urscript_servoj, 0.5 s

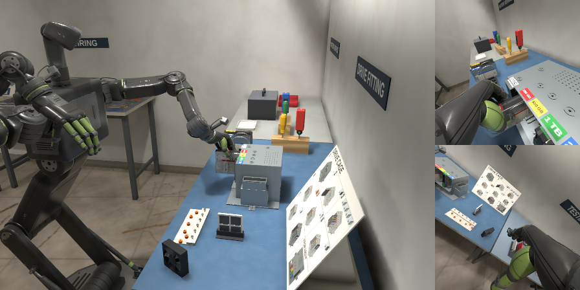R joints 58 102 -14 128 103 -88 34, 311 -368 379, 0 0 -100, 100 0 0, 96, tips 15 -12 123, 21 106 124, 4 106 125, -13 107 122, -28 104 102. L joints 96 22 -116 85 -124 92 -20, 607 198 131, 45 2 -89, -11 -99 -8, 15, tips 15 -32 124, 21 -62 125, 4 -61 125, -13 -59 122, -28 -59 109. Torso joints 420. Base. Camera 828 -1040 676, -21 91 -37, 98 21 -3
servoj([1.0075, 1.7733, -0.2527, 2.2364, 1.7915, -1.5436, 0.6018]) # right
rq_move(0) # right
set_thumb([0.015, -0.012, 0.123]) # right
set_index([0.021, 0.106, 0.124]) # right
set_middle([0.004, 0.106, 0.125]) # right
set_ring([-0.013, 0.107, 0.122]) # right
set_little([-0.028, 0.104, 0.102]) # right
servoj([1.6835, 0.3762, -2.0292, 1.4802, -2.1584, 1.6021, -0.3488]) # left
rq_move(216) # left
set_thumb([0.015, -0.032, 0.124]) # left
set_index([0.021, -0.062, 0.125]) # left
set_middle([0.004, -0.061, 0.125]) # left
set_ring([-0.013, -0.059, 0.122]) # left
set_little([-0.028, -0.059, 0.109]) # left
set_torso([0.420])
set_base([0.000, 0.000, 0.0000])

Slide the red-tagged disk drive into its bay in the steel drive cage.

servoj([1.6837, 0.3755, -2.0293, 1.4800, -2.1573, 1.6031, -0.3504]) # left
rq_move(163) # left
set_thumb([0.015, -0.022, 0.124]) # left
set_index([0.021, -0.072, 0.125]) # left
set_middle([0.004, -0.071, 0.125]) # left
set_ring([-0.013, -0.071, 0.122]) # left
set_little([-0.028, -0.072, 0.109]) # left
set_base([0.000, 0.000, -0.0001])
